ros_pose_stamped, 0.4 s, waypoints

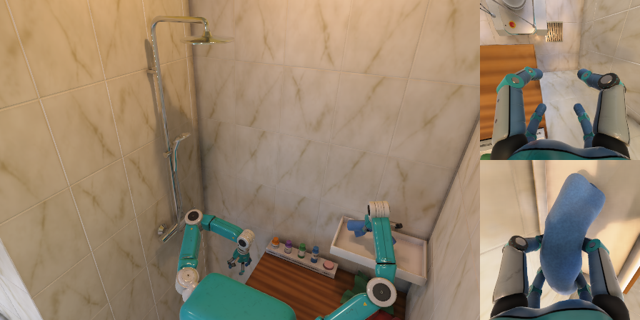R 553 -391 445, 54 0 -84, -60 70 -39, 39, tips 0 -31 123, 23 0 123, 0 22 123, -24 0 123. L 338 170 120, 1 20 -98, -70 70 14, 72, tips 0 43 123, 43 0 123, 0 -43 123, -42 0 123. Base. Camera -615 -357 1357, 77 42 -49, 47 -88 0
right_pose: {position: {x: 0.5534, y: -0.3914, z: 0.4451}, orientation: {x: -0.372, y: 0.885, z: -0.110, w: 0.259}}
right_gripper: {position: 0.0392}
right_thumb: {thumb_x: 0.0000, thumb_y: -0.0310, thumb_z: 0.1229}
right_index: {index_x: 0.0230, index_y: 0.0000, index_z: 0.1228}
right_middle: {middle_x: 0.0000, middle_y: 0.0216, middle_z: 0.1226}
right_ring: {ring_x: -0.0237, ring_y: 0.0000, ring_z: 0.1231}
left_pose: {position: {x: 0.3378, y: 0.1705, z: 0.1196}, orientation: {x: -0.374, y: 0.922, z: 0.094, w: 0.042}}
left_gripper: {position: 0.0722}
left_thumb: {thumb_x: 0.0000, thumb_y: 0.0429, thumb_z: 0.1233}
left_index: {index_x: 0.0427, index_y: 0.0000, index_z: 0.1233}
left_middle: {middle_x: 0.0000, middle_y: -0.0427, middle_z: 0.1230}
left_ring: {ring_x: -0.0425, ring_y: 0.0000, ring_z: 0.1227}
base: {forward: 0.0000, left: 0.0000, turn_left: 0.000}

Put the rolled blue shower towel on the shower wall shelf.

right_pose: {position: {x: 0.5561, y: -0.3922, z: 0.4431}, orientation: {x: -0.367, y: 0.887, z: -0.107, w: 0.258}}
right_gripper: {position: 0.0385}
right_thumb: {thumb_x: 0.0000, thumb_y: -0.0308, thumb_z: 0.1229}
right_index: {index_x: 0.0230, index_y: 0.0000, index_z: 0.1225}
right_middle: {middle_x: 0.0000, middle_y: 0.0211, middle_z: 0.1234}
right_ring: {ring_x: -0.0224, ring_y: 0.0000, ring_z: 0.1226}
left_pose: {position: {x: 0.3381, y: 0.1705, z: 0.1197}, orientation: {x: -0.374, y: 0.922, z: 0.094, w: 0.042}}
left_gripper: {position: 0.0720}
left_thumb: {thumb_x: 0.0000, thumb_y: 0.0426, thumb_z: 0.1234}
left_index: {index_x: 0.0434, index_y: 0.0000, index_z: 0.1233}
left_middle: {middle_x: 0.0000, middle_y: -0.0430, middle_z: 0.1230}
left_ring: {ring_x: -0.0428, ring_y: 0.0000, ring_z: 0.1227}
